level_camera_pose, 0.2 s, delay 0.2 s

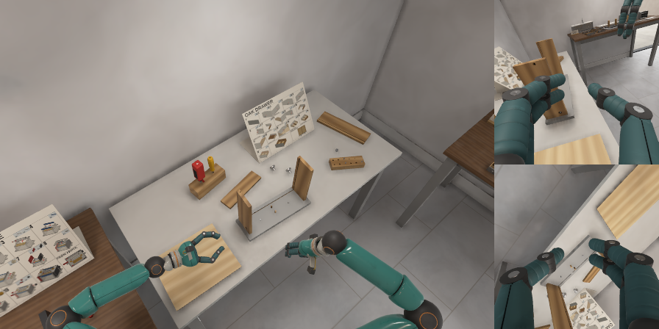R 160 1116 428, -37 91 21, -92 -39 6, 32, tips 0 -25 146, 12 24 147, -12 24 147. L -126 1118 470, 88 17 44, 39 24 -89, 30, tips 0 24 146, 12 -22 147, -12 -24 147. Base. Camera 1403, -1 80 60, 100 2 0
R540779357463591521408461506032t500500500i500500500m500500500 L468779368588517544539524411030t500500500i500500500m500500500 B500500500

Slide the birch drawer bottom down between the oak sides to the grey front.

R518795352448584517418446519032t500500499 L451794360583552521500538407000t500477492i500519494m500519494
